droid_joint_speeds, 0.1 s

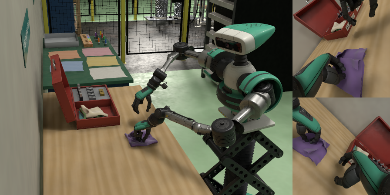R joints 104 68 -104 123 -125 58 -121, 501 -206 89, 1 0 -100, 99 13 1, 43, tips 15 18 124, 24 76 125, 6 76 125, -10 40 66, -21 39 59. L joints 76 31 -82 94 55 -49 26, 550 -21 17, 4 -4 -100, -73 68 -6, 3, tips 15 -38 124, 24 -56 125, 6 -56 125, -10 -40 66, -21 -39 60. Torso joints 231. Base. Camera 961 1474 951, -25 -88 -41, -96 26 2

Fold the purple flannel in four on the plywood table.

[0.00, 0.00, 0.00, 0.00, 0.00, 0.00, 0.00, 0.55, 0.000, 0.000, 0.000, 0.000, 0.000, 0.000, 0.000, 0.000, 0.000, 0.000, 0.000, 0.000, 0.000, 0.000, 0.000, 0.00, -0.05, 0.00, -0.07, 0.00, 0.01, -0.02, 0.70, 0.000, 0.077, -0.006, 0.000, -0.054, 0.000, 0.000, -0.054, -0.001, 0.000, 0.000, 0.000, 0.000, 0.000, 0.000, 0.000, 0.000, 0.000, 0.00]
